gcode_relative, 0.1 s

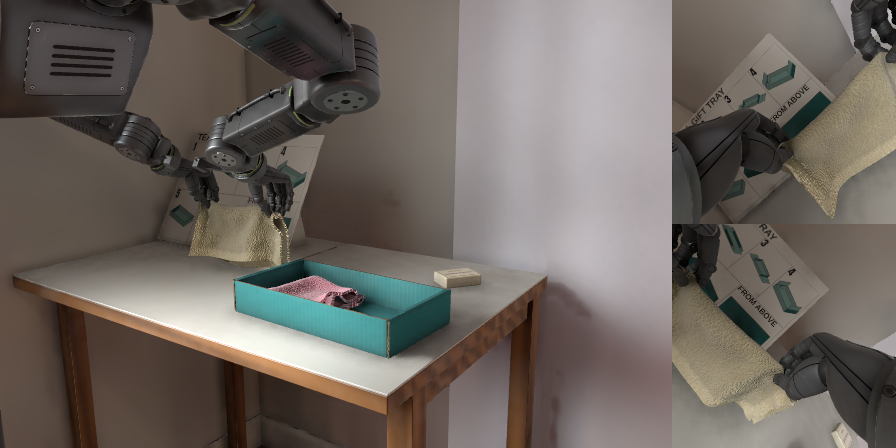R 561 70 870, 26 3 -96, 96 10 26, 1, tips 15 38 102, 18 52 105, 5 52 106, -10 45 102, -23 46 92. L 565 244 871, 26 -4 -97, -96 13 -26, 0, tips 16 -41 101, 19 -53 106, 5 -47 105, -11 -43 102, -23 -44 92. Base. Camera -332 -656 1082, 82 53 -20, 54 -84 -1

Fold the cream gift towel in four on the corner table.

T1 G91 G1 X-4.7 Y-0.3 Z0.1 A0.0 B0.6 C0.3 S0.0
T2 G91 G1 X-4.7 Y-0.5 Z0.0 A0.1 B0.6 C0.2 S0.0
